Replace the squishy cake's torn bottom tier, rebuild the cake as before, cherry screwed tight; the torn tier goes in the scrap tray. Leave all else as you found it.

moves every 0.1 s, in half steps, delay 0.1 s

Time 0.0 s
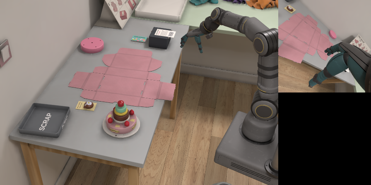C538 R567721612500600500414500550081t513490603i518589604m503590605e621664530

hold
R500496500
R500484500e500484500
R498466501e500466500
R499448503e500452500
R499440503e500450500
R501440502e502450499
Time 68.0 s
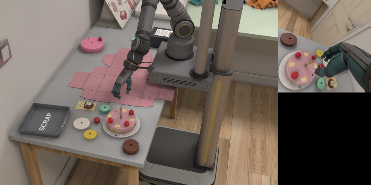C538 R490737537500600501424500435034t513516605i518563606m504562605e523649622

R520562423
R511592459e464554440
R505594487
R502570499
R502538504
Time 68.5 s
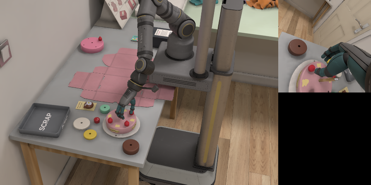C538 R492753526500600501424500435034t513516605i518563606m504562605e515660609

hold
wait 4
R499498503
R497498504
hold
hold
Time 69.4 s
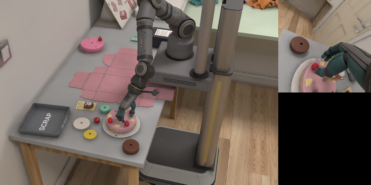C538 R493755527500600500425500434034t513516605i518563606m504562605e515661609

R499498503
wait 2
R499514503
R499528503
R499540503
R501538502t500504500i500496500m500497500
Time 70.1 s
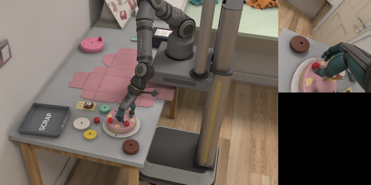C538 R492758527500600500424500434034t513516605i518563606m504562605e514663607

R501528502t500507500i500493500m500492500
R499518503m500495500
Rt499506500i500493500m500495500
Rt499505500i500495500m500495500
Rt500504499i500496499m500498500
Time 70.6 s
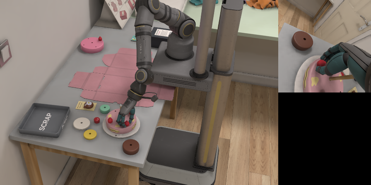C538 R492763527500600500424500434020t513523605i518555606m504556605e513665606

Rt501506498i500495498m500498499
Rt501504498i500497498
R501496502t501507498i500495499m500497499
R501478502
R501454502
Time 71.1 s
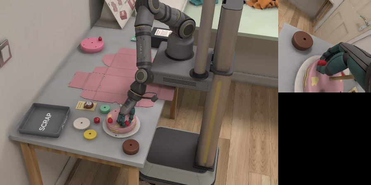C538 R492763527500600500425500434016t513525604i518553605m504554605e513664606

R499418503i499494499
R497394504500502500500
R495378512
R489384528500502500500t501508498
R475416563i500494498e530452570
